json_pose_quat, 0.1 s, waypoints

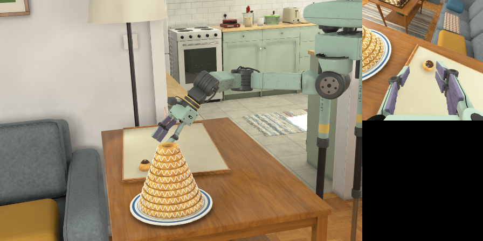R 888 -150 120, 66 -15 -73, -3 -99 17, 61. Base. Camera 1523 1100 614, -47 -83 -29, -86 51 -5
{"arm": {"position": [0.888, -0.150, 0.120], "rotation": [0.085, 0.931, 0.016, 0.354], "gripper": 0.061}, "base": [0.000, 0.000, 0.000]}

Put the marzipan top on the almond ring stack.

{"arm": {"position": [0.896, -0.173, 0.094], "rotation": [0.093, 0.932, 0.010, 0.351]}}
